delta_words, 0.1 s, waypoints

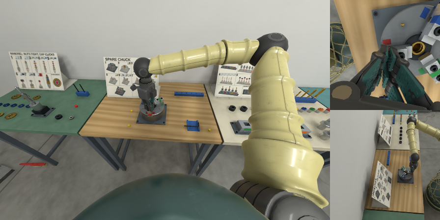R -91 438 460, 0 100 0, 48 0 88, 3. Base. Head -15 45. Camera 1427, 0 71 71, 100 0 0

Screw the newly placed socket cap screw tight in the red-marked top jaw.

R right 1 down 1 ccw 17 open 12 B500500500 E505498
